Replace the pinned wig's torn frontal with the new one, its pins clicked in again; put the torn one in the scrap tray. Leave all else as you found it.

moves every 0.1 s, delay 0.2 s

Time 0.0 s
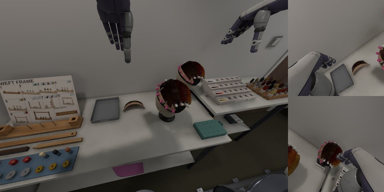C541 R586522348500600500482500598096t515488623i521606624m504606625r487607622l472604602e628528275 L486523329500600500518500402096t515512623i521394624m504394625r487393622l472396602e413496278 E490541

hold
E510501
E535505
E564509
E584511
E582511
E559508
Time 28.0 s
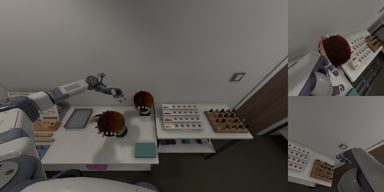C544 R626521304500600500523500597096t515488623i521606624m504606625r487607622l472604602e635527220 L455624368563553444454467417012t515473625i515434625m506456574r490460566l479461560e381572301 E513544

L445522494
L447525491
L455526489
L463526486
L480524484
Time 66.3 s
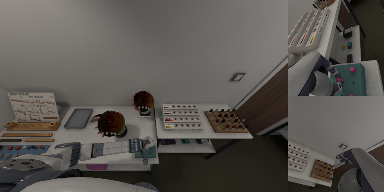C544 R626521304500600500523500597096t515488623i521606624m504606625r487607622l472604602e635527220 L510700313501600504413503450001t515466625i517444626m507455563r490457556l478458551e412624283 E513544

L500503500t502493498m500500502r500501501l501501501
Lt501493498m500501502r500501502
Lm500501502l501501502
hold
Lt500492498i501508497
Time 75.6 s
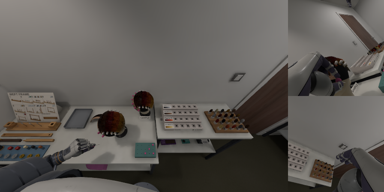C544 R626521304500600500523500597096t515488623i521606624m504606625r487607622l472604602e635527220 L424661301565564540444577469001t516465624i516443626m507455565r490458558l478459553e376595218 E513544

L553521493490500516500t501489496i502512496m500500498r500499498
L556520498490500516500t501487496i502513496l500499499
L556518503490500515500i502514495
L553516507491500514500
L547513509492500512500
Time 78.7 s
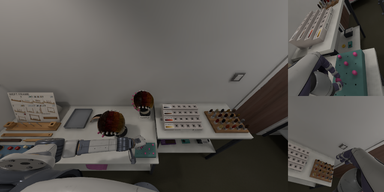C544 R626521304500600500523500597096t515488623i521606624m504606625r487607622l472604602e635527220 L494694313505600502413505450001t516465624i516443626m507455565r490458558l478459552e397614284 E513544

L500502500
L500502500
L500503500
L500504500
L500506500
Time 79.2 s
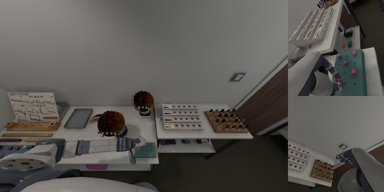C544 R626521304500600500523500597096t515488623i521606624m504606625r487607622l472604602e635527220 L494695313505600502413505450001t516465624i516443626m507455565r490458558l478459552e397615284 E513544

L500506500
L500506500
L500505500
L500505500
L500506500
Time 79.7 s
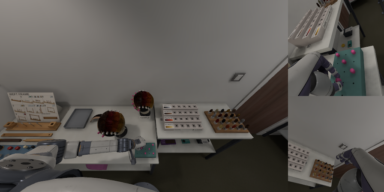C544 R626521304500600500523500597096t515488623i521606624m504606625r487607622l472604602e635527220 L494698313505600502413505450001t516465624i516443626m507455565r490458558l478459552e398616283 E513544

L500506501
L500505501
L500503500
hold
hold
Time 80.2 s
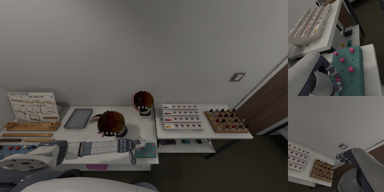C544 R626521304500600500523500597096t515488623i521606624m504606625r487607622l472604602e635527220 L494701313505600502413505450001t516465624i516443626m507455565r490458558l478459552e399617283 E513544

hold
Lt500497499i501504499
Lt500499500i500501500
Lt500502500i500498500
Lt500504500i499496500
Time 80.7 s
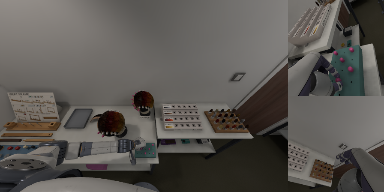C544 R626521304500600500523500597096t515488623i521606624m504606625r487607622l472604602e635527220 L494701313505600502413505450002t515465624i516442626m507455565r490458558l478459552e399617283 E513544

Lt500508500i499491499m500500502r500501502l500500501
Lt500506500i499493499m500502504r500500503l501502503
Lt500503500m500500503r500500504
Li500499500m500500502r500500504l501502503
Lm500500502r500500502l501501503
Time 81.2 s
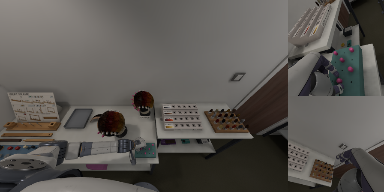C544 R626521304500600500523500597096t515488623i521606624m504606625r487607622l472604602e635527220 L494701313505600502413505450012t515472624i515434625m507456568r490459560l478460554e399617283 E513544

Li500501500r500500502l500500502
L500499500m499500502r500500502l500500502
L500496500m499500502
L500489500m500500502r500501501
L499480500m500500502r500501501l500499501
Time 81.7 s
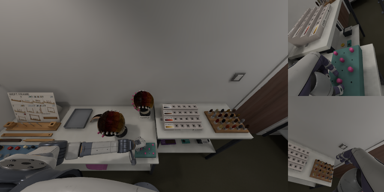C544 R626521304500600500523500597096t515488623i521606624m504606625r487607622l472604602e635527220 L494700313505600502413505450012t515472624i515434625m506456571r490459565l479462558e399617283 E513544

L494471497503500498500m500500502
L486466492508500494500m500500502
L477464486512500491500
L469464482515500489500
L466467483515499489500e462478447
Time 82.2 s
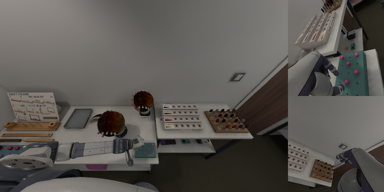C544 R626521304500600500523500597096t515488623i521606624m504606625r487607622l472604602e635527220 L490687310511599511414515451012t515472624i515434625m506457574r490460566l478461559e389612276 E513544

L467473485514500489500e469478446
L471479488512500490500
L473483489511500491500
L472484490511500492500
L470485491511500492500
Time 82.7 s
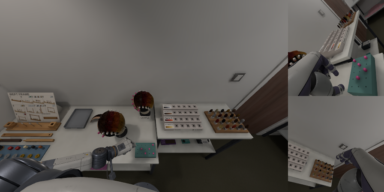C544 R626521304500600500523500597096t515488623i521606624m504606625r487607622l472604602e635527220 L476674305528591532419540456012t515472624i515434625m506457574r490460566l478461559e376603249 E513544

L466485491512500492500
L459485491513500491500e534501414
L453484492515500489500e538500427
L452484494516499488500e535502448
L452484496517499487500e530505466
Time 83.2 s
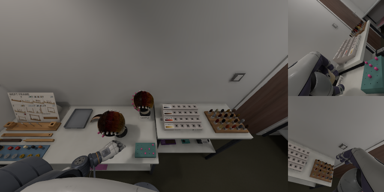C544 R626521304500600500523500597096t515488623i521606624m504606625r487607622l472604602e635527220 L460665302541577548427559467012t515472624i515434625m506457574r490460566l478461559e386603211 E513544

L453486499517499487500e523508482
L454488502517500487500e517512495
L455490505517499487500
L457491508516499488500
L458493511516500488500
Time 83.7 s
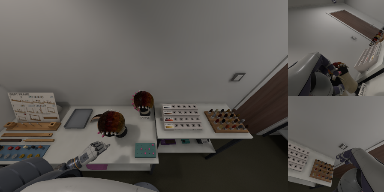C544 R626521304500600500523500597096t515488623i521606624m504606625r487607622l472604602e635527220 L438657302554551567442580486012t515472624i515434625m506457574r490460566l478461559e396607202 E513544

L462495515516500488500
L467497518516500488500
L475499520514500489500
L484501522513500490500
L494503523509500492500
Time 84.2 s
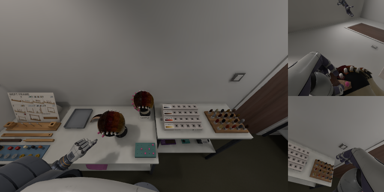C544 R626521304500600500523500597096t515488623i521606624m504606625r487607622l472604602e635527220 L421653309561521576459591509012t515472624i515434625m506457574r490460566l478461559e398617216 E513544

L504504523505499496500
L510504520
L511503515501500500500
L508502510
L504501505500500500500
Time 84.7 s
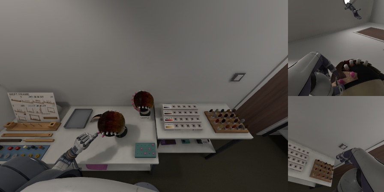C544 R626521304500600500523500597096t515488623i521606624m504606625r487607622l472604602e635527220 L422654319562509578465592517012t515472624i515434625m506457574r490460566l478461559e401624228 E513544

hold
hold
hold
Lt500495500i500504500
L500501500
Li500505500
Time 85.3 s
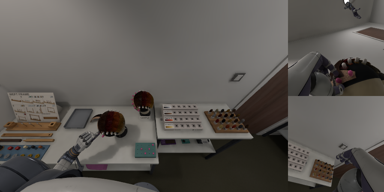C544 R626521304500600500523500597096t515488623i521606624m504606625r487607622l472604602e635527220 L423654321562509578465592517012t515472624i515434625m506457574r490460566l478461559e401624229 E513544

Lt500496500i501505500
Lt500496500i501505500
Lt500496500i501506500
Lt499500500i500506500
Lt500494498i501507498
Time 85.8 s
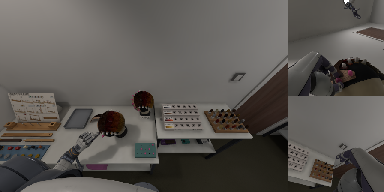C544 R626521304500600500523500597096t515488623i521606624m504606625r487607622l472604602e635527220 L423655321562509578465592517002t515466625i516441626m506457574r490460566l478461559e401624229 E513544

L500500500t502482493i503518492m500500498r500500498l500500498
L499500499t503471487i505527486m500500497r500500497l501500497
L497500498t504470486i506528485m500500497
L496499496t503474488i505525487m500500497r500500497l501499497
L495499494t503472487i505527485m500500497r500500497
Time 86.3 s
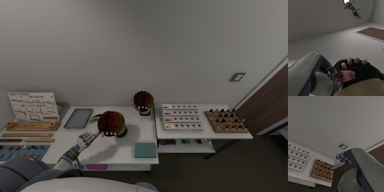C544 R626521304500600500523500597096t515488623i521606624m504606625r487607622l472604602e635527220 L423655320562509578465592517000t515464624i517444625m506456572r490460564l479461557e401624228 E513544

L494498492m500500497l500500498
L493498491m500500497r500500497l500500498
L493498491i505527486m500500497l500500498
L493499492
L494499493m500500497r499499498l500499498
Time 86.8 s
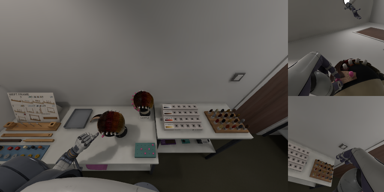C544 R626521304500600500523500597096t515488623i521606624m504606625r487607622l472604602e635527220 L422654318562510578465592517000t515464624i516444625m507456567r491460560l479460554e400623226 E513544

Lt504474489i504524488m500500497
Lt504482493i502516493r500499498
Lt504488496i501511496m500499498r500499498l500499499
hold
Lr500498499
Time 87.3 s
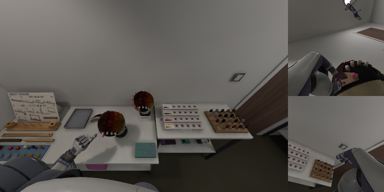C544 R626521304500600500523500597096t515488623i521606624m504606625r487607622l472604602e635527220 L420654317562509578465592517000t514463624i516443625m507456563r490459557l478459551e400623226 E513544

L499500499t502490497i502511496
L498499497t501492498i501509497
L496499495t501493498i501508497
L495498493t501493498i501507498
L493498488499500500500t501493498i501506498m500500501
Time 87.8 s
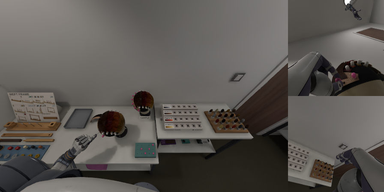C544 R626521304500600500523500597096t515488623i521606624m504606625r487607622l472604602e635527220 L420654316562509578465592517000t516464624i516443625m507455562r490457556l478458551e399622225 E513544

L493498481497500502500t501494498r499500501l500500501
L498500475494500505500i501506498m500500502
L508503472490500508500r500501501
L520506471487500510500i501505498r500501501l501501501
L531508473485500511500m500500501e503477460
